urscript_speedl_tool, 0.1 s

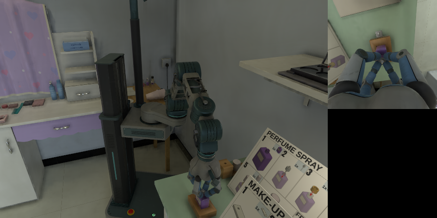R 137 639 599, 0 100 0, -80 0 60, 16, tips 0 -18 157, 18 0 157, 0 16 157, -17 0 157. Base. Camera 731, 0 45 89, 100 1 0

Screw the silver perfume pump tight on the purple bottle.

speedl(in_tool([0.000, 0.000, 0.000, 0.00, -0.02, 1.54]), a=5)
rq_move(254)
set_thumb([0.000, -0.021, 0.009])
set_index([0.036, -0.005, 0.019])
set_middle([0.000, 0.039, 0.023])
set_ring([-0.044, -0.005, 0.024])
set_base([0.000, 0.000, 0.00])
